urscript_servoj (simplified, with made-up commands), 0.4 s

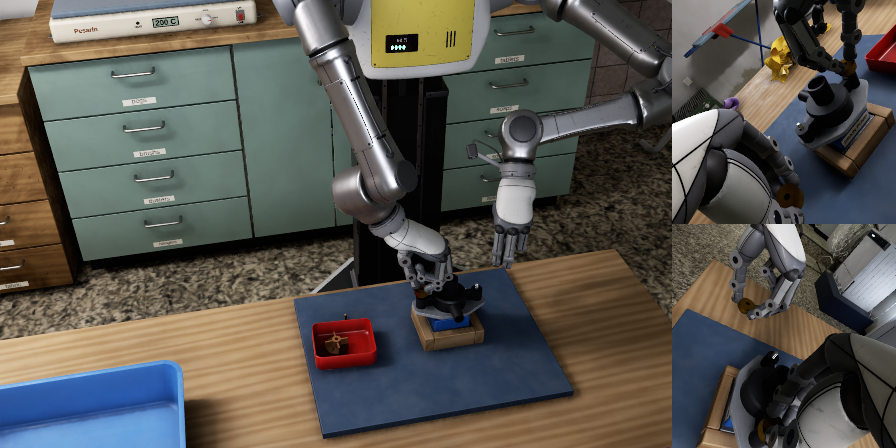R joints 110 32 -144 88 -139 -22 -114, 607 -99 141, 0 0 -100, 25 97 0, 6, tips 16 38 134, 25 60 135, 7 60 134, -11 44 71. L joints 58 47 -87 127 20 -74 88, 537 68 126, 0 0 -100, -96 28 0, 17, tips 16 -33 134, 26 -67 135, 7 -67 135, -11 -47 60. Torso joints 742. Base. Camera 1642 -366 1061, -80 9 -59, 13 99 -3
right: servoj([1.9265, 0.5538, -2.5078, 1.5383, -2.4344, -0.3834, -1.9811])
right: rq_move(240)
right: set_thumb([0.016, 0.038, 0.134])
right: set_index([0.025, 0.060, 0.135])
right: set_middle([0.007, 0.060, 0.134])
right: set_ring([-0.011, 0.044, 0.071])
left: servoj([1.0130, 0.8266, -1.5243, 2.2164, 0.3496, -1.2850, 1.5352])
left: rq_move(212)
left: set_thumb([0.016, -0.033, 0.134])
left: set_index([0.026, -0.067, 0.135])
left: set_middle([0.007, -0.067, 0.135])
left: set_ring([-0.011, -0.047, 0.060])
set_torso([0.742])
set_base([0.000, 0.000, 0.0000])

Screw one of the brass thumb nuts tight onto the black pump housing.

right: servoj([1.6783, 0.8142, -2.0009, 1.7900, -2.2927, 0.5554, -1.7598])
right: rq_move(255)
right: set_thumb([0.018, 0.052, 0.130])
right: set_index([0.024, 0.054, 0.132])
right: set_middle([0.007, 0.057, 0.133])
right: set_ring([-0.011, 0.044, 0.066])
left: servoj([1.0161, 0.8306, -1.5215, 2.2188, 0.3557, -1.2837, 1.5335])
left: rq_move(249)
left: set_thumb([0.015, -0.056, 0.126])
left: set_index([0.023, -0.052, 0.130])
left: set_middle([0.006, -0.059, 0.132])
set_torso([0.740])
set_base([0.000, 0.000, 0.0003])
